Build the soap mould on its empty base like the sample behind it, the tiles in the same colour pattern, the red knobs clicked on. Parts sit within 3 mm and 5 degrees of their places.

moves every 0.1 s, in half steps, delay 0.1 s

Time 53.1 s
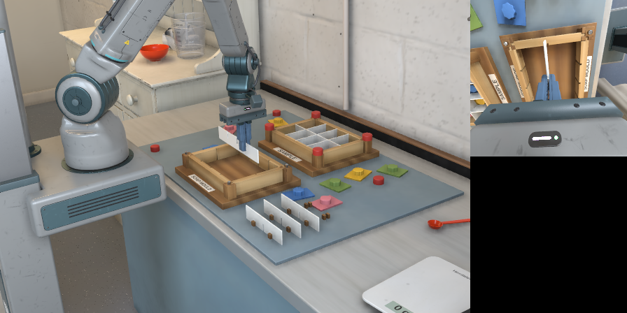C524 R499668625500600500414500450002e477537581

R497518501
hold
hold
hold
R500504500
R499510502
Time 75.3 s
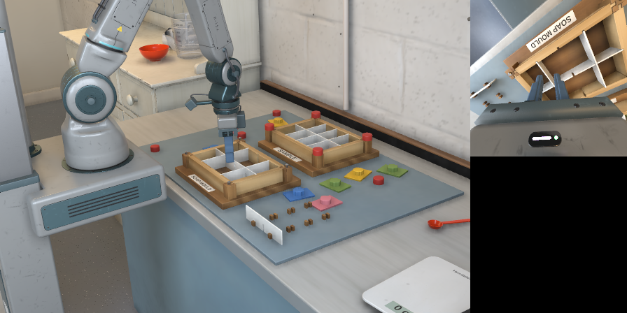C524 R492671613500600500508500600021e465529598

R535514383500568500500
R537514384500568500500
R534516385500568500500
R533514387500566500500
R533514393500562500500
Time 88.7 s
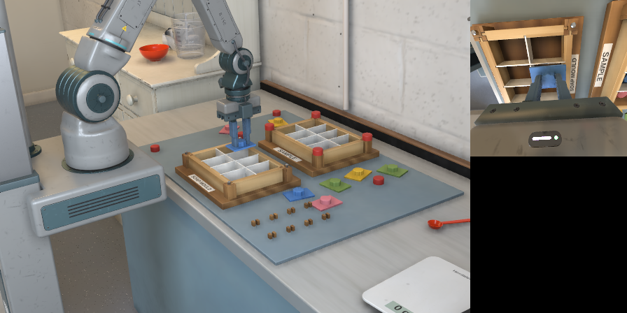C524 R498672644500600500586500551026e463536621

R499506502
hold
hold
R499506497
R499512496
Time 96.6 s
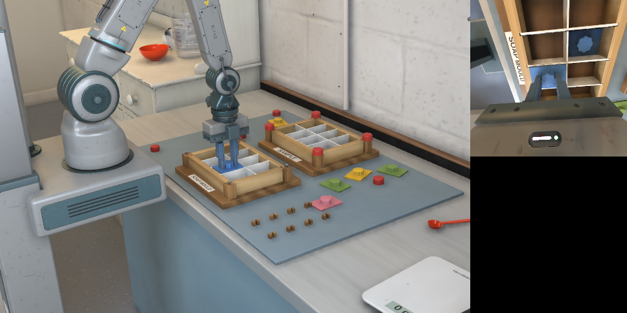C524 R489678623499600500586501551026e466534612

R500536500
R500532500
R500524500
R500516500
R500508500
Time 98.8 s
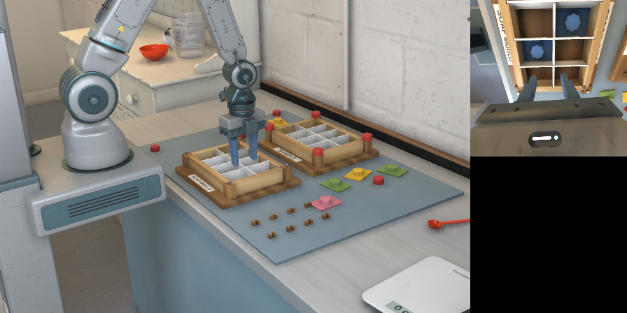C524 R505672614499600500580500559046e469533602

R609520443500480500500e564540450
R607520442501480498500e559542453
R607520442499480497500e556546454
R602520445498480499500
R596518449500482500500
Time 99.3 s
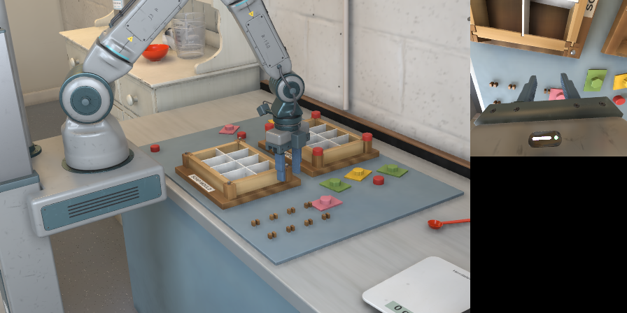C524 R532677599500600500569501573046e484544590

R581516456501486498500
R566512464501488498500
R547508474500490500500
R531506483500494500500
R515504493
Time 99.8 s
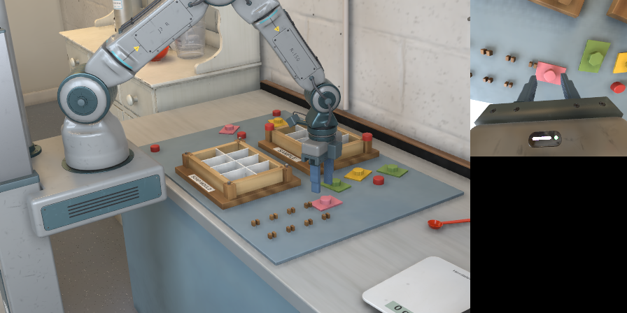C524 R547680591499600500561500579046e492553583

hold
hold
hold
R500510500500512500500
R503524499500524500500
R503540499500526500500
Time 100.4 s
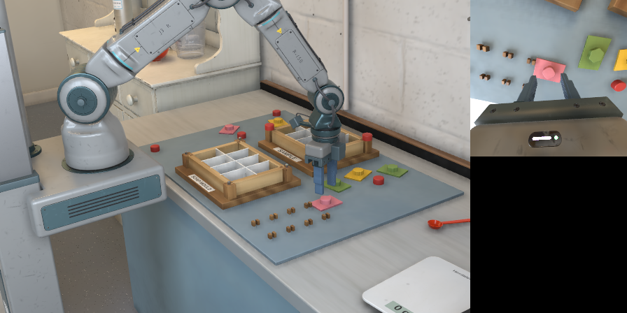C524 R547682591499600500565500576046e493554584

R503546499500520500500
R500536500
R500518500498504499500
hold
R500500500500500500500
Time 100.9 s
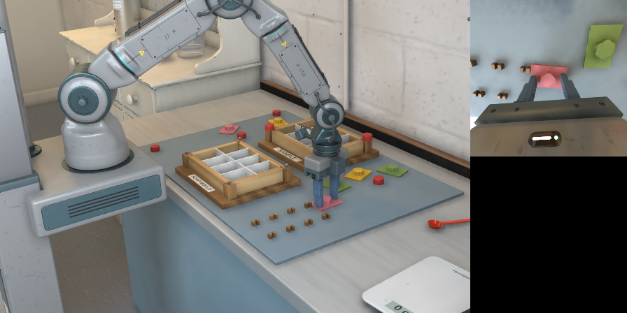C524 R548690590500600499574501568046e496559586

R500500500
R500500500500500500474
hold
hold
hold
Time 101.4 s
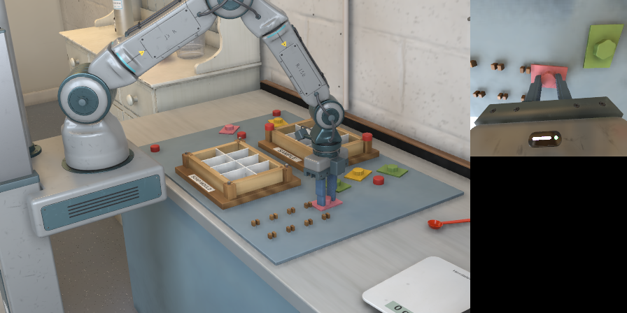C524 R548690590500600499574501568026e496559586

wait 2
R500484500500500500490
R498464499
R490444503
R478438507
R450448521
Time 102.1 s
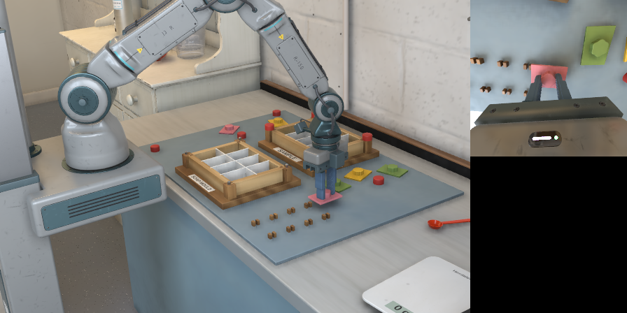C524 R547682591500600499574500568026e491552586

R419464531500502500500
R397480540
R389484544
R389488544502502501500
R389486544502504501500
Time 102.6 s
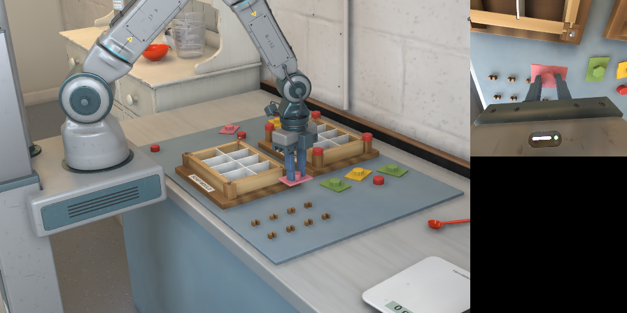C524 R525674600500600500574500567026e478538593

R392488541
R399488541499502502500
R414494533
R431500527
R456508516
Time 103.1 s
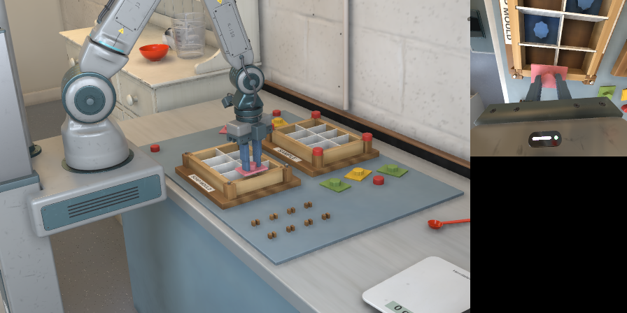C524 R500672609500600500576500566026e467531600

R475512510
R490510505500502500500
hold
hold
R501500498
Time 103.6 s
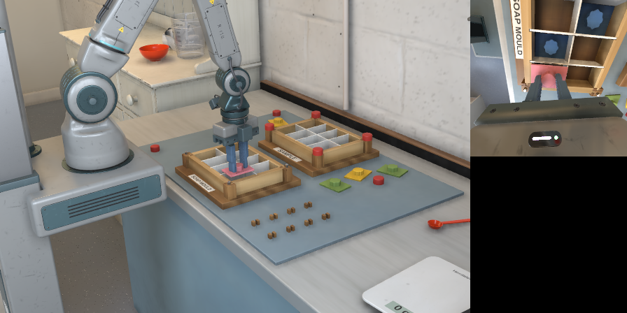C524 R495674612500600500576500565026e467531602

hold
R500504500
R500510500
R500514500
R501514498
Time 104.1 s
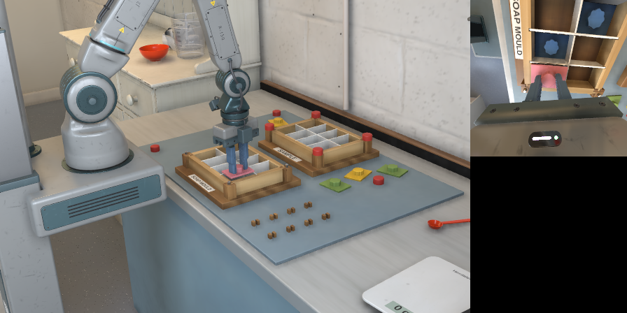C524 R495675611500600500576500565026e469533603

R501520498
R500530500
R500536500
R500534500
R500528500
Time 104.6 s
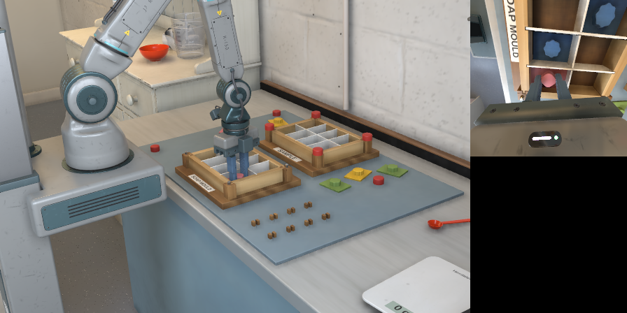C524 R495683611500600500576500565026e475538605

R502520501
R500512500
hold
R500504500
hold
hold
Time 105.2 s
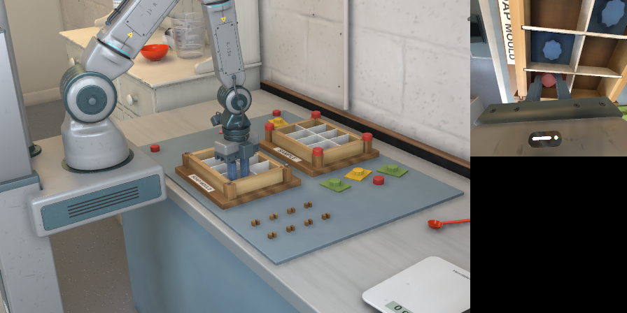C524 R495685611500600500576500565026e477540606

R500502500500500500510
R500502500501500498507
R500502500
hold
hold
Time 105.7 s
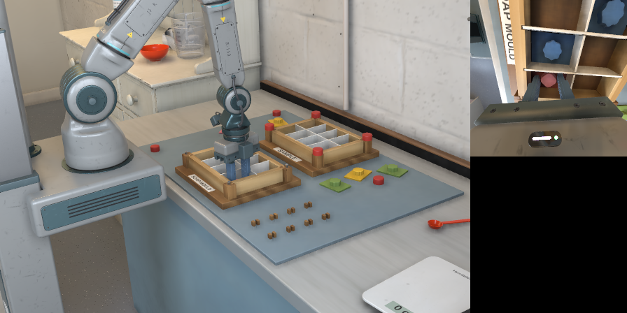C524 R495685611500600500576500565033e477540605

R500502500500500500500
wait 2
R500482500
R500462500
R503438499500498500500e452454475
R511430500500492500500e447452469
R535442502500474500500e467468467
